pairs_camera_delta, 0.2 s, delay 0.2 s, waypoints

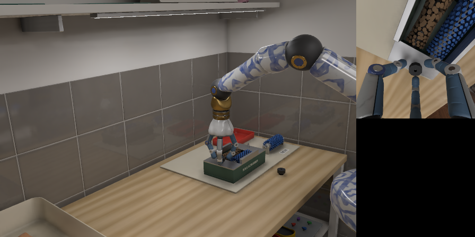R 155 140 1261, 3 96 29, 74 17 -65, 43, tips 0 -30 146, 26 15 146, -25 15 146. Base. Camera 586, -4 -96 -28

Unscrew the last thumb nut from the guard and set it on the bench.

position x=+0 y=+0 z=+0 rotation rx=+0.1 ry=-0.6 rz=-0.3 grip=-10 thumb thumb_x=+0 thumb_y=+8 thumb_z=+0 index index_x=-6 index_y=-3 index_z=+0 middle middle_x=+6 middle_y=-4 middle_z=+0 | base forward=+0 left=+0 turn_left=+0.0
